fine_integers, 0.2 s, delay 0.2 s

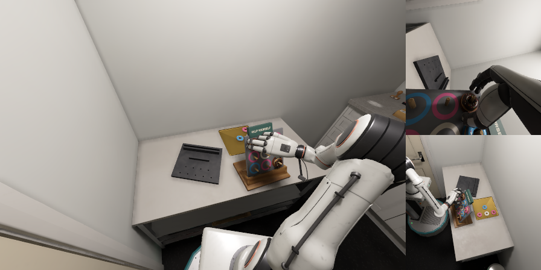R 592 -49 235, 65 48 -59, -21 86 47, 69, tips 21 19 177, 34 109 178, 9 109 178, -14 57 94, -30 56 85. Base. Head 8 45. Camera 22 166 848, 71 10 -70, 13 -99 0
59171,-4876,23536,-175,22917,6821,6887,2119,1861,17688,3354,10867,17828,905,10889,17790,-1388,5681,9374,-2995,5570,8466,0,0,0,1346,7771

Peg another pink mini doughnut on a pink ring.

54805,-7054,26425,-205,22903,6878,6384,2118,2398,17701,3348,10811,17825,898,10828,17783,-1395,5674,9361,-2952,5575,8491,-7,-4,0,1346,7771
